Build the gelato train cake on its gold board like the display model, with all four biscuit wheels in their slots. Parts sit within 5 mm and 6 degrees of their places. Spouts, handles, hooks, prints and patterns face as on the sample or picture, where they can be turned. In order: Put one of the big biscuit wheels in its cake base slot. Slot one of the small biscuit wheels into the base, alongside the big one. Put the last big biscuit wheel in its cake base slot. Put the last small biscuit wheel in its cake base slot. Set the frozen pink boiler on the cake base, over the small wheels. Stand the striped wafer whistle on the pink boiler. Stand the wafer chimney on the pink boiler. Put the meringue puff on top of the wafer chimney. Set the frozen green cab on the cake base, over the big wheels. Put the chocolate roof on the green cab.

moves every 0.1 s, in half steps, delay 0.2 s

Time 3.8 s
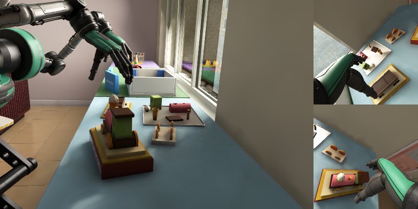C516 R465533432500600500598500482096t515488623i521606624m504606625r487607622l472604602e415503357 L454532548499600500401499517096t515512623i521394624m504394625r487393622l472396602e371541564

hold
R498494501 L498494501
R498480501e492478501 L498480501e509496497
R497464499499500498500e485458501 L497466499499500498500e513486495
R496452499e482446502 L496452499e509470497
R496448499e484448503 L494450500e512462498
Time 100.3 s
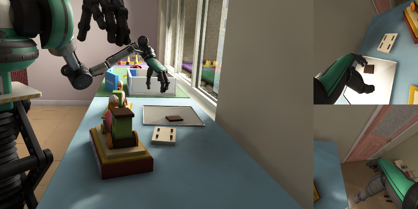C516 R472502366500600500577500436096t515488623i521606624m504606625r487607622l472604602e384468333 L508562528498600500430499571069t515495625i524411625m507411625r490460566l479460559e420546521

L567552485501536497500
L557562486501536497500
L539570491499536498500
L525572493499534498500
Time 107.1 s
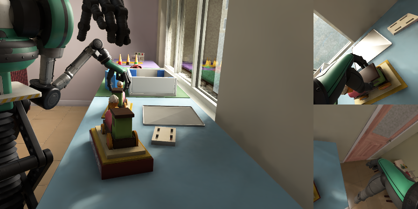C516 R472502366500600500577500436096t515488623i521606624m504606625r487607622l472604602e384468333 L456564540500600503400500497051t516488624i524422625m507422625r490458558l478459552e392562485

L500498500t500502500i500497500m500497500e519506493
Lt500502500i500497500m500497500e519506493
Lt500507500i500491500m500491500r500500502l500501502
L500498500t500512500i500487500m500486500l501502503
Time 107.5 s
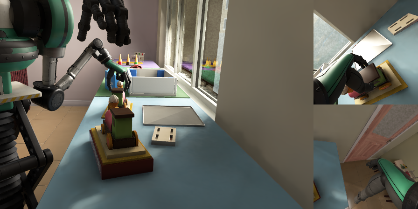C516 R472503366500600500577500436096t515488623i521606624m504606625r487607622l472604602e384468333 L456564540500600503400500497057t515490624i524419625m507419625r490458558l478459553e397563484

L500488500t500516500i500483500m500483500r500501506l501502503e512502504
L500476500i499489501m500486500l501502503e520502510
L500458500i500492500r500501505e512496530
L497440503498500501500r500500502l500500502e488484555
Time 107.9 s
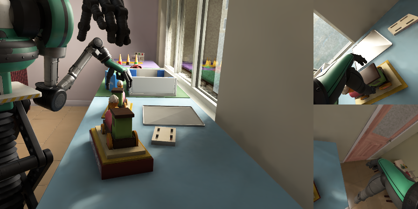C516 R472502366500600500577500436096t515488623i521606624m504606625r487607622l472604602e384468333 L456561540500600503400500497091t515507624i524401626m507400626r490459563l479462556e399564485

L493426509r500500502e462470579
L488422515498500501500l500500501e448458588
L478440527496500499500l500500501e443454573
L469464538l500500501e442454552
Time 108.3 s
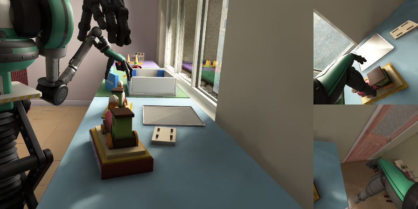C516 R472503366500600500577500436096t515488623i521606624m504606625r487607622l472604602e384468333 L455547542499600502400499497094t515507624i524399626m507398626r490459565l479461558e393558500

L471484538e449462529
L476494529l500499501e469478513
L484498516
hold
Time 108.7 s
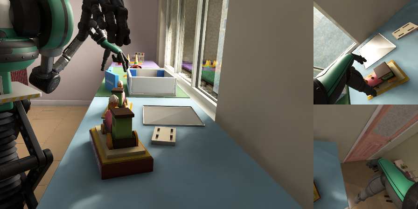C516 R472502366500600500577500436096t515488623i521606624m504606625r487607622l472604602e384468333 L449542550500600500400500497094t515507624i524399626m507398626r490459566l479461559e383550508

hold
hold
hold
L500500500
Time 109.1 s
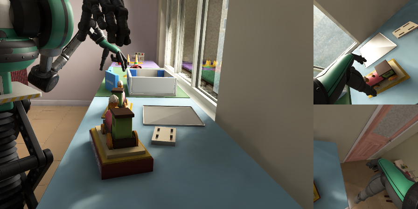C516 R472503366500600500577500436096t515488623i521606624m504606625r487607622l472604602e384468333 L448542550500600500400500497094t515508624i524399626m507398626r490459566l478461560e383550508

hold
hold
hold
hold
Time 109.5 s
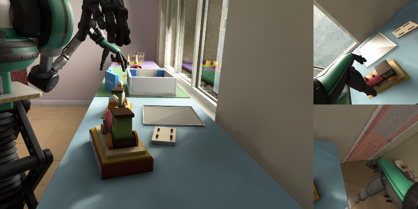C516 R472503366500600500577500436096t515488623i521606624m504606625r487607622l472604602e384468333 L448542550500600500400500497094t515508624i524399626m507398626r490459566l478461560e383550508

hold
hold
hold
hold
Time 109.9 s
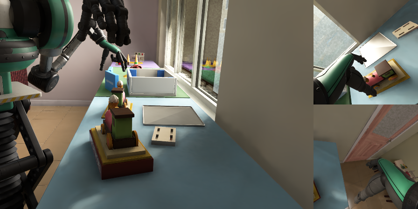C516 R472503366500600500577500436096t515488623i521606624m504606625r487607622l472604602e384468333 L448542550500600500400500497094t515508624i524399626m507398626r490459566l478461560e383550508

done
